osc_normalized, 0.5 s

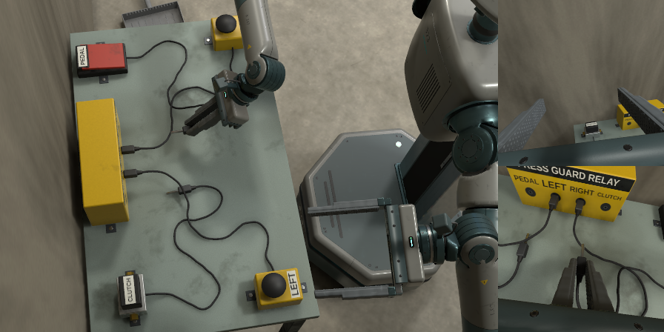R 670 6 74, 64 7 -76, 10 -99 0, 16. L 493 461 466, 98 -8 -19, -6 -100 7, 128. Base. Camera 718 761 1539, -11 -40 -91, -99 12 7

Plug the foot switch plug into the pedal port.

[0.267, 0.642, 0.031, 0.004, -0.020, -0.077, 0.87, 0.000, 0.000, 0.000, 0.000, 0.000, 0.000, -1.00, 0.000, 0.000, 0.000]
